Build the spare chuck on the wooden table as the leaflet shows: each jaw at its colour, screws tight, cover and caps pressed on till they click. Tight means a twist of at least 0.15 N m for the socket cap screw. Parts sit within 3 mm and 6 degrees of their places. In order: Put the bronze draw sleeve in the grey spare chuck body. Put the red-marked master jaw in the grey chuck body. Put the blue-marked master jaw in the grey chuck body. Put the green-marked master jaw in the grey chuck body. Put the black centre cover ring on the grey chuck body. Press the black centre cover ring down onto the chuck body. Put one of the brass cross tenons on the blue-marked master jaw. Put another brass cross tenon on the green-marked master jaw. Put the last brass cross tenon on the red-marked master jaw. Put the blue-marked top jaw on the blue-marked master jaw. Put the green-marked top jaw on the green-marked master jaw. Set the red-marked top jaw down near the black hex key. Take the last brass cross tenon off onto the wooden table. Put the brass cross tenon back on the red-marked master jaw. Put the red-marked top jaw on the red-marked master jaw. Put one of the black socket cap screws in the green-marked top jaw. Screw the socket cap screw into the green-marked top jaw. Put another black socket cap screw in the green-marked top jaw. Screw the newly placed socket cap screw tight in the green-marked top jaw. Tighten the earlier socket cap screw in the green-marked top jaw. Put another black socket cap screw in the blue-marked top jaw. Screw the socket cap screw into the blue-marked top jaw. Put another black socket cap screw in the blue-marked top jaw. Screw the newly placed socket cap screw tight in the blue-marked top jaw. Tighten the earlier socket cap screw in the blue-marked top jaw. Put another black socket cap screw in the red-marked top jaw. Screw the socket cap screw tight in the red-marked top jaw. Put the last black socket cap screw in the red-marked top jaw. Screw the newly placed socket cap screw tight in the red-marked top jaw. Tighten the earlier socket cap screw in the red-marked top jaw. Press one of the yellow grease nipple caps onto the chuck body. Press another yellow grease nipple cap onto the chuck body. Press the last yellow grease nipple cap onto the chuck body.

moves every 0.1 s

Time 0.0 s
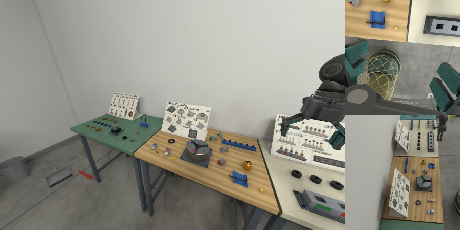C523 R621560338499600500580501439112e627482221 E537524

hold
B502500504
B507500515
B514500529
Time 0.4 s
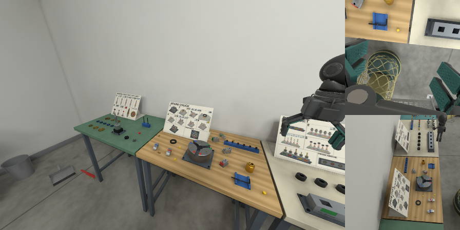C523 R621560338499600501580501439112e627482219 E537524

R499502504 B520501542
B526501554
R498500502 B530502562
B533502569
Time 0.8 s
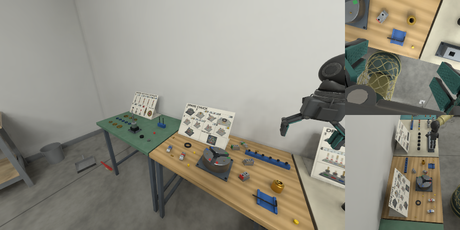C523 R621560339499600501580501439112e625482216 E537524

R499500502 B535502571
B535502572
B534502569
B531502562
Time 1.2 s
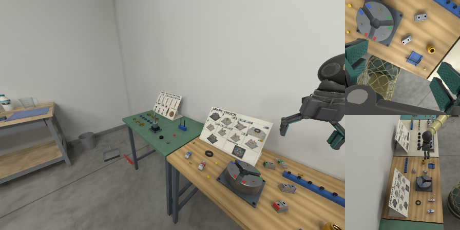C523 R621561339499600500580501439112e625482216 E537524

B526501553
R499499498 B521501542
B514501529
R500499498 B507500514
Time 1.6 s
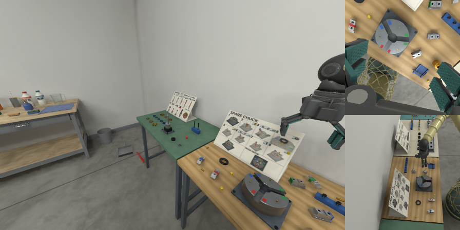C523 R621561339499600500580500439112e626482220 E537524

R500499497
hold
hold
R500500501
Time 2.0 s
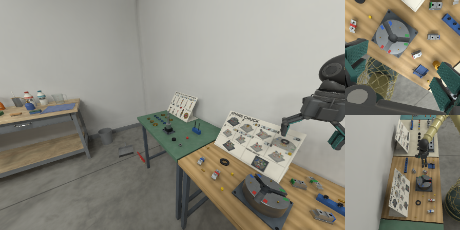C523 R621561338499600500580501439112e627482221 E537524

hold
hold
E496502
E478509
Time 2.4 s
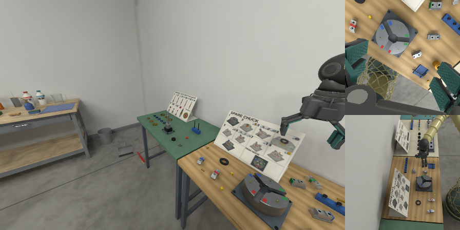C523 R620560340499600500580501440112e627482222 E537524

E448521
E414535
E386547
E371554
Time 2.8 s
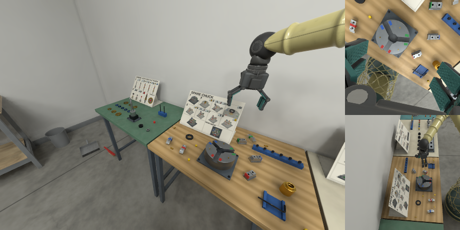C532 R572557376499600500596501473112e621479269 E515532

E370554
E384548
E412536
E448521
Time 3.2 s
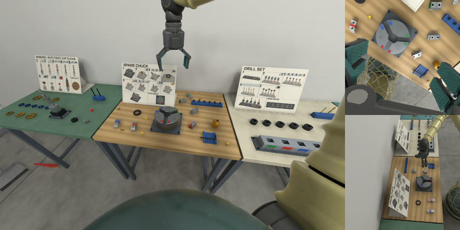C543 R497554394499600500598501521112e590475321 E488544

hold
hold
hold
hold
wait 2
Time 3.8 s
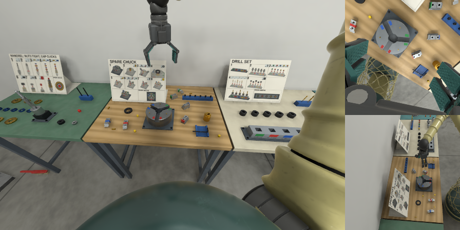C545 R489553393499600500597501526112e585475326 E485545

R505505499500500500497
R512511498500500499489
R522519497
R530526495500500500490
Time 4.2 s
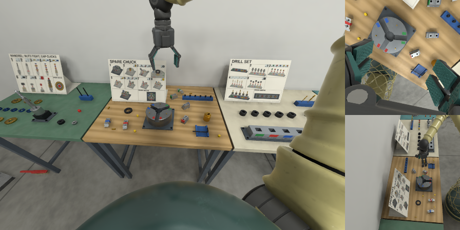C545 R494558393500600500597500526101e589475325 E485545

R535531494e532511497
R538534494501500500490e534513498
R538535494e533513497
R538534494500500500491e531513496
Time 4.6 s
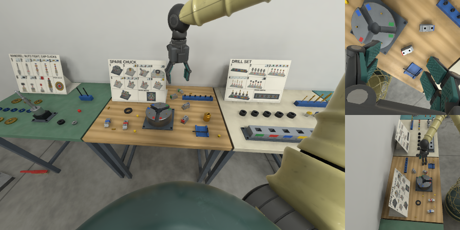C545 R508571390500600500597500526082e604481324 E485545

R537534494e530514495
R538534494500500499492e529515495
R538534494500500499500e529516495
R538534493500500500496e529517494
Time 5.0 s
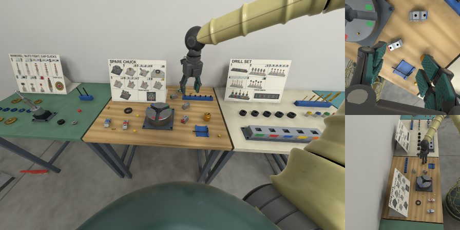C545 R527588388500600500597500526064e617488322 E485545

R538534493e529517494
R538534494e528519494
R538534494500500499500e527519493
R537534494e527520493
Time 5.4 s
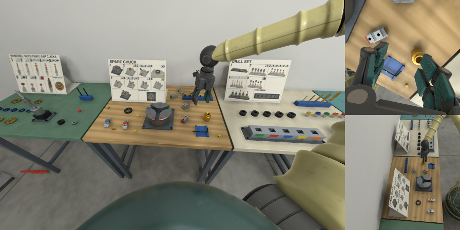C545 R544604385499600500597501526060e630496319 E485545

R535532495e525520493
R533529494e523518492
R524521496e517513493
R514513497
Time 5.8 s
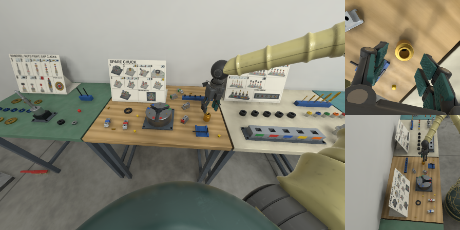C545 R557617383499600500597501526060e640504315 E485545

R506506498
hold
R500499500
hold
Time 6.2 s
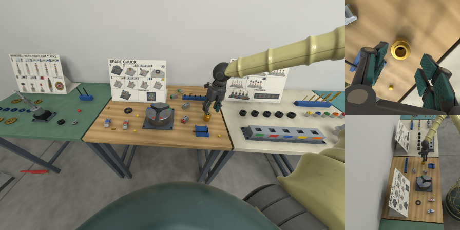C545 R559618382500600500597500526060e642505315 E485545

hold
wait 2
R498499500
hold
hold
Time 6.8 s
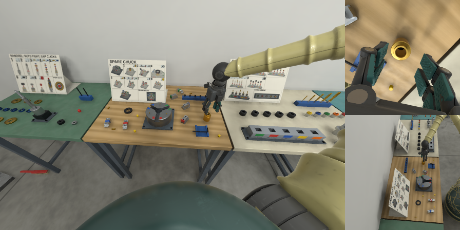C545 R559618382500600500597500526060e641505315 E485545

hold
R498505500500500500492
R496510501500500500484
R495515502
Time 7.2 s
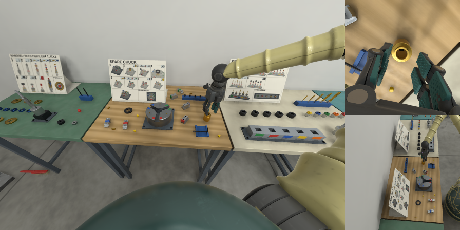C545 R558620383500600500597500526044e640505317 E485545

R496517502e496505511
R498514501
R499509500
R499504499
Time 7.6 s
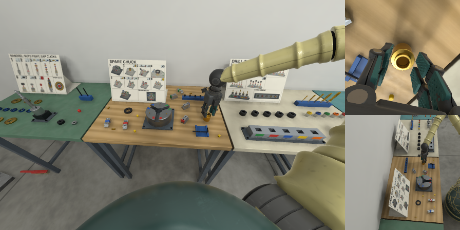C545 R557626383500600500597500526044e638506321 E485545

hold
hold
R500499500500500500472
hold
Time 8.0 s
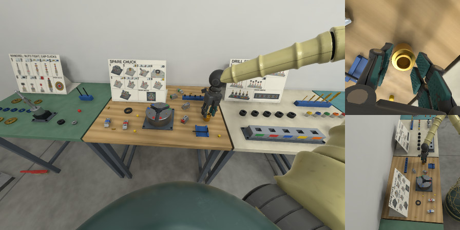C545 R557627383500600500597500526040e638506321 E485545

hold
hold
hold
hold
R499496500
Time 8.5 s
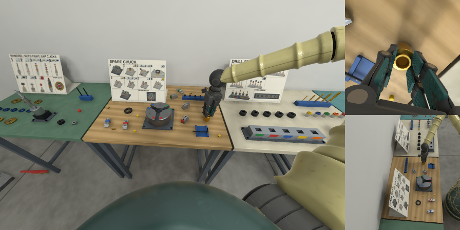C545 R557627383500600500597500526027e638506321 E485545

R497490500
R491479500e498493495
R483471500e493488496
R471469500e482483504
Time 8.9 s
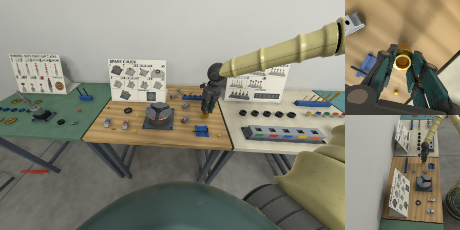C545 R552617383500600500597500526027e636503319 E485545

R460472501e472480511
R453479502e465480516
R450482502e461482518
R449483501e460483518
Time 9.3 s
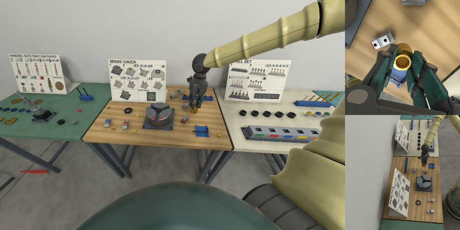C545 R532609384501600500597499526027e622494326 E485545

R448483501e460484516
R448484501e459486515
R448485502e459488515
R448489502e458490516
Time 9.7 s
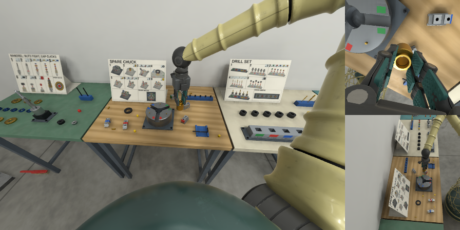C545 R510602385501600500597499526027e603488333 E485545

R447493501e456493516
R447497502e455496516
R448500502e455498516
R455504501
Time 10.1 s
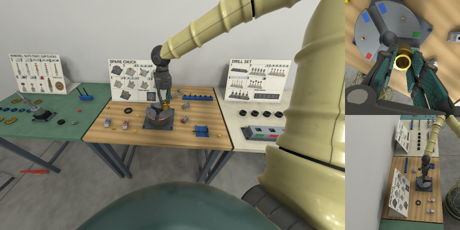C545 R487602386501600500597499526027e583486340 E485545

R465507501
R479507501
R491505500
R498502500500500501500
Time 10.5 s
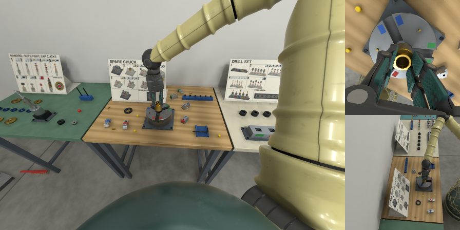C545 R479605386500600500597500526027e573486343 E485545

hold
hold
hold
R500499500
R502501499
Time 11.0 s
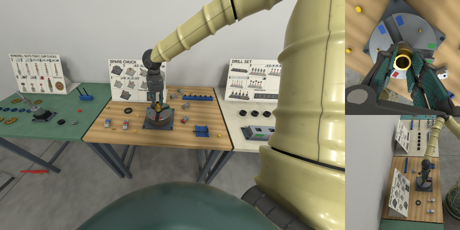C545 R479605386500600500597500526027e573487343 E485545

R502502499
R501502499
R500502499
R499501499
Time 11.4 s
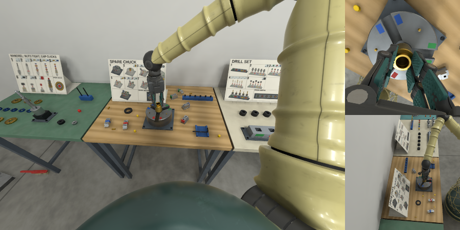C545 R480607386500600500597500526027e573487344 E485545

hold
R500498500
hold
R500499500
R499499500
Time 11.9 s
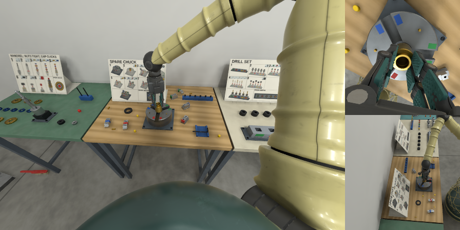C545 R480607386500600500597500526027e573487344 E485545

hold
R499498499
R500499498
R501500499
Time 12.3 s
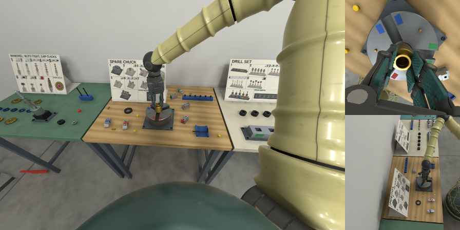C545 R480608386500600500597500526027e572487344 E485545

R500501500e502504503
R500502500
R500503500
R499503499
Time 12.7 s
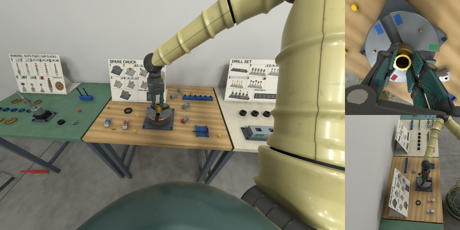C545 R480609386500600500597500526027e573488345 E485545

R499504499
R500504500
R500504500
R500502499
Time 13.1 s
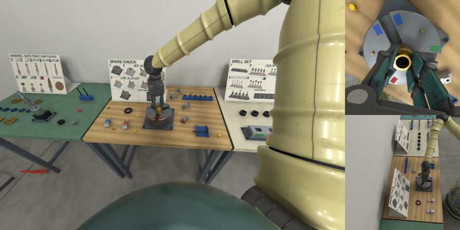C545 R480612386500600500597500526027e572489345 E485545

R499501498
R500500499
hold
hold
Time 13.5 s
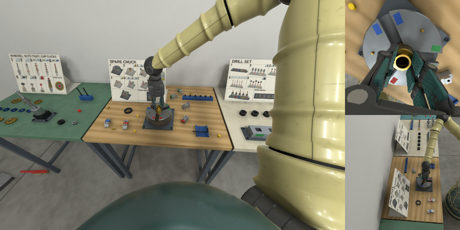C545 R480612386500600500597500526027e571489346 E485545

R499498501
hold
R499499499
R499500498
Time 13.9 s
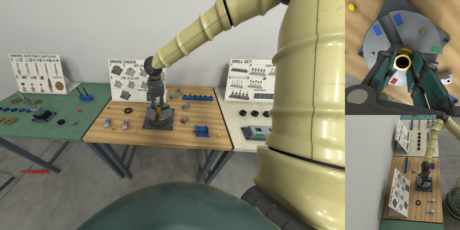C545 R480612386500600500597500526027e571489346 E485545

R500502499
R500504499
R499498500500500500500
hold
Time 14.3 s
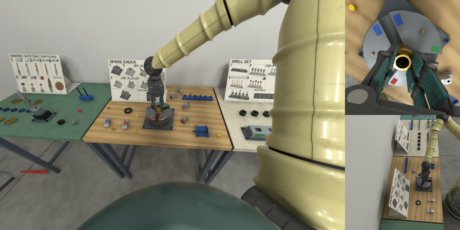C545 R480612386500600500597500526027e571488345 E485545

hold
R500499499
hold
hold
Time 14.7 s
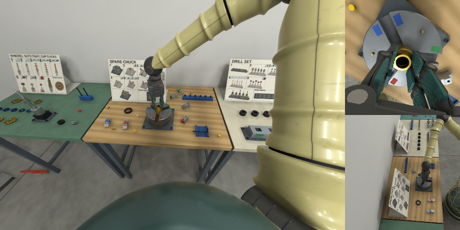C545 R480612386500600501597500526027e571488345 E485545

hold
R500498499
R500497499
R500497499
R500498499
R500499499
R500499499
R500499500
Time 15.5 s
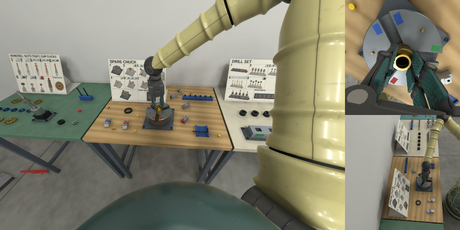C545 R480612385500600500597500526027e571488345 E485545

R500499501
hold
R499499499
hold
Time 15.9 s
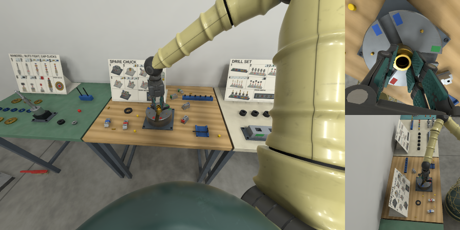C545 R480613386500600500597500526027e571488345 E485545

R500499498
R500500499
R500501500
R500502500499500500500
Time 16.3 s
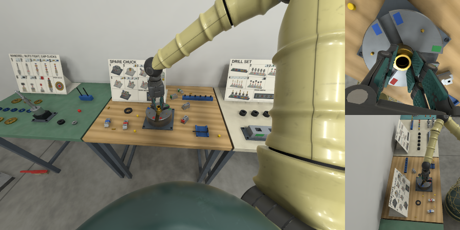C545 R480613386500600501597500526027e570488345 E485545

R500503500
R500504499
R499503499
R499503499
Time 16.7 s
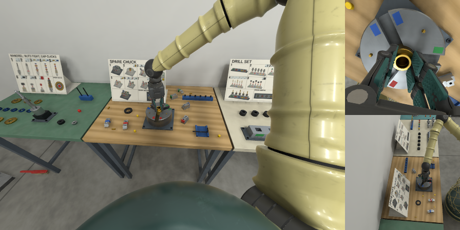C545 R480615386500600500597500526027e570489346 E485545

R500503499
R500503499
R500503500
R499503500
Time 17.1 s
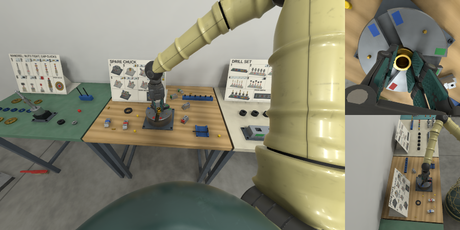C545 R480617386500600500597500526027e569490347 E485545

R499503499
R500501499
R500498499
hold
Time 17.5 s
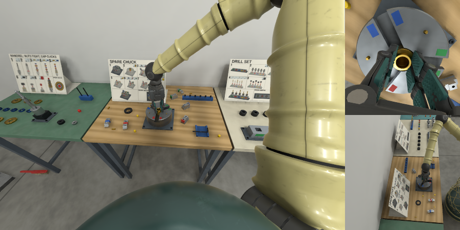C545 R480618386500600500597500525027e568490347 E485545

hold
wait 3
R500498499500500500515
R500500499
hold
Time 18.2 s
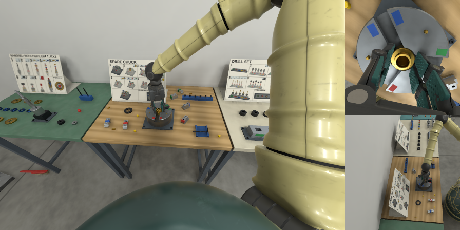C545 R480618386500600500597500526039e568490347 E485545

R500500500
hold
R500497500
R500494500
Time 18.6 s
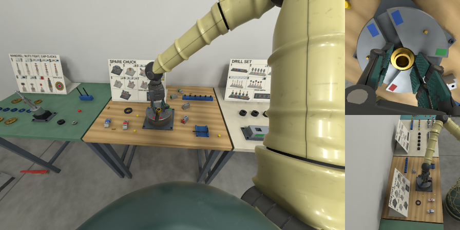C545 R480618386500600500597500526042e569490347 E485545

R504490499500502500500
R512488498500507500503
R524489496500513500500
R536493495500519499500e523487482
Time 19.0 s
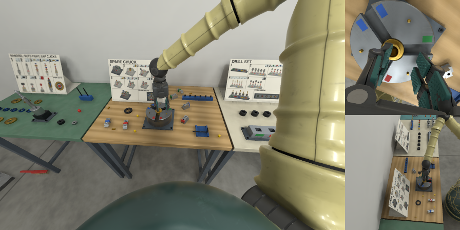C545 R488613385500600500599500512045e573486343 E485545

R543497494500523499500
R546500494500525500500
R545505494500525500500e521488479
R542511494500525499503e515491484
